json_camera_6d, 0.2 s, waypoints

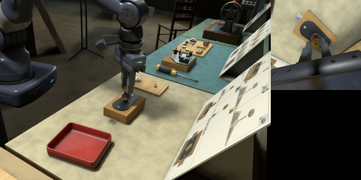R -26 -9 700, -9 87 49, -50 -46 73, 24. Camera 424, 9 -87 -49
{"arm": {"position": [-0.026, -0.009, 0.700], "rotation": [-0.861, 0.179, -0.475, -0.500, -0.462, 0.733], "gripper": 0.024}}

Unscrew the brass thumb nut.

{"arm": {"position": [-0.026, -0.010, 0.700], "rotation": [-0.503, 0.379, -0.777, -0.860, -0.311, 0.405], "gripper": 0.000}}
